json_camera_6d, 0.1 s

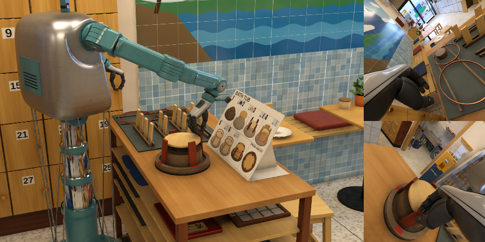R 75 44 2060, 3 92 39, -86 22 -46, 6, tips 15 35 124, 22 56 125, 5 56 126. L -355 -186 2608, 1 94 33, -82 20 -53, 20, tips 15 -29 125, 21 -64 126, 4 -64 125. Base. Camera 864, -1 -94 -33
{"right": {"position": [0.075, 0.044, 2.060], "rotation": [0.513, 0.321, -0.796, -0.858, 0.220, -0.464], "gripper": 0.006, "thumb": [0.015, 0.035, 0.124], "index": [0.022, 0.056, 0.125], "middle": [0.005, 0.056, 0.126]}, "left": {"position": [-0.355, -0.186, 2.608], "rotation": [0.570, 0.266, -0.777, -0.821, 0.200, -0.534], "gripper": 0.020, "thumb": [0.015, -0.029, 0.125], "index": [0.021, -0.064, 0.126], "middle": [0.004, -0.064, 0.125]}, "base": [0.000, 0.000, 0.000]}

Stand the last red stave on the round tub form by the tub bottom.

{"right": {"position": [0.075, 0.048, 2.061], "rotation": [0.513, 0.321, -0.796, -0.858, 0.220, -0.464], "gripper": 0.000, "thumb": [0.015, 0.049, 0.120], "index": [0.021, 0.047, 0.122], "middle": [0.005, 0.049, 0.123]}, "left": {"position": [-0.355, -0.186, 2.608], "rotation": [0.570, 0.266, -0.777, -0.821, 0.200, -0.534], "gripper": 0.020, "thumb": [0.015, -0.029, 0.125], "index": [0.021, -0.064, 0.126], "middle": [0.004, -0.064, 0.125]}, "base": [0.000, 0.000, -0.001]}
